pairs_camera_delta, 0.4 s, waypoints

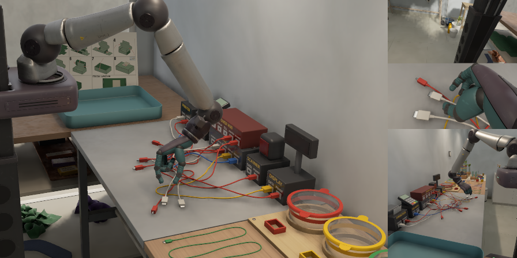R -75 149 1664, -5 100 -7, -100 -5 3, 15, tips 15 26 124, 15 68 125, 6 44 75, -10 40 66, -21 39 59. Base. Camera 799, 4 -93 -36

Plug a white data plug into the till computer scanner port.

position x=-4 y=+6 z=-6 rotation rx=+0.4 ry=+1.9 rz=+1.0 grip=+1 thumb thumb_x=+0 thumb_y=+0 thumb_z=+0 index index_x=+0 index_y=+0 index_z=+0 middle middle_x=+0 middle_y=+0 middle_z=+0 ring ring_x=+0 ring_y=+0 ring_z=+0 little little_x=+0 little_y=+0 little_z=+0 | base forward=+0 left=+0 turn_left=+0.0
